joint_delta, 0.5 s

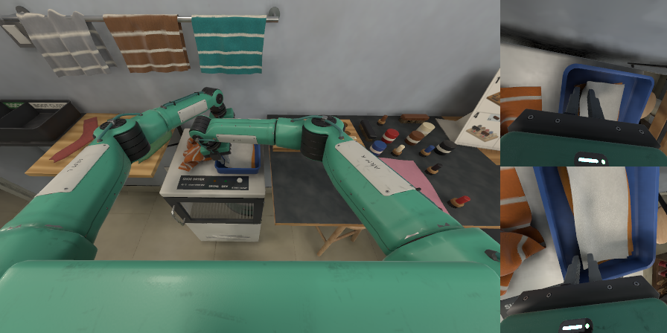R joints 79 -6 -97 68 -110 92 -104, 604 113 815, 14 -24 -96, -1 -97 24, 16. L joints 77 15 -86 47 88 -68 31, 807 111 815, 14 -23 -96, -1 -97 23, 16. Torso joints 599. Base. Head 0 52. Camera 132 2 1383, 61 0 -79, 0 -100 0

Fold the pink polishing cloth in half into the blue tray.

R526534523591496494550504 L535538479607449478586503 B500500500
